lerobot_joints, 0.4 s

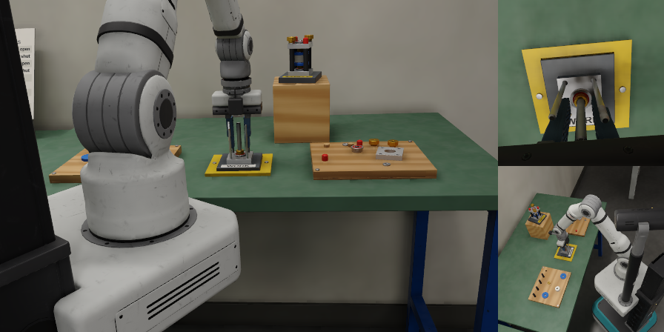R joints -23 31 114 0 34 -12, 505 186 59, 1 0 -100, 56 -83 0, 26. Torso joints 522. Base. Camera -334 -543 383, 72 61 -33, 63 -78 -4
{"j1.pos": -22.7, "j2.pos": 31.1, "j3.pos": 114.2, "j4.pos": 0.0, "j5.pos": 34.2, "j6.pos": -11.6, "grip.pos": 23, "t1.pos": 522.5, "forward.pos": 0.0, "left.pos": 0.0, "turn_left.pos": 0.0}

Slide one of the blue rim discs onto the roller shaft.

{"j1.pos": -23.3, "j2.pos": 22.5, "j3.pos": 112.1, "j4.pos": 0.0, "j5.pos": 44.9, "j6.pos": -11.0, "grip.pos": 51, "t1.pos": 522.5, "forward.pos": 0.1, "left.pos": 0.0, "turn_left.pos": 0.0}
